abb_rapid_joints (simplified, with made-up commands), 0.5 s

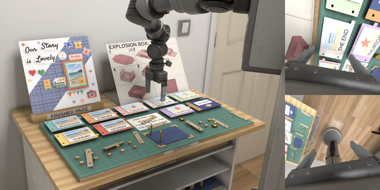R joints 158 7 -123 137 -27 33 -141, 305 -86 1318, 0 0 -100, 0 -100 0, 110. L joints 70 53 -101 65 -60 0 -117, 507 530 908, 0 0 -100, -64 -77 0, 110. Torso joints 918. Base. Camera -842 189 1448, 89 27 -37, 30 -95 3
T_ROB_R: MoveAbsJ [157.9,7.2,-123.1,137.0,-26.9,33.2,-141.4], v10, fine, tool0;
T_ROB_R: g_MoveTo 110.0;
T_ROB_L: MoveAbsJ [69.6,53.1,-101.2,64.9,-59.9,0.2,-116.9], v10, fine, tool0;
T_ROB_L: g_MoveTo 110.0;
Set_torso [918.0];
Set_base [0.0,0.0,0.0];

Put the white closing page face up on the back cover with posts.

T_ROB_L: MoveAbsJ [66.5,50.7,-101.7,60.4,-56.6,1.2,-118.3], v60, fine, tool0;
Set_base [-0.2,0.0,0.0];
